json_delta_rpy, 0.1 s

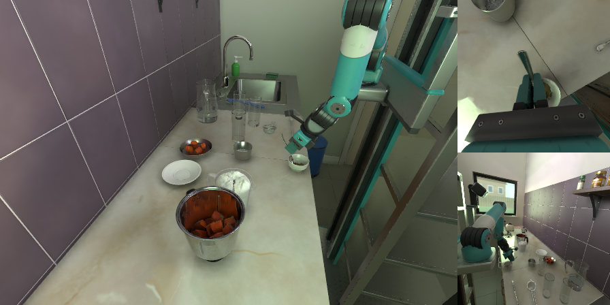R 438 112 87, 46 -16 -87, -38 -92 -3, 5. Camera 471 876 568, 23 -79 -57, -96 -27 -1

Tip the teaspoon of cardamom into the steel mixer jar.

{"arm": {"position": {"x": -1.0, "y": -1.6, "z": -1.7}, "rotation": {"roll": -0.1, "pitch": 0.0, "yaw": 1.4}, "grip": 0.00}}
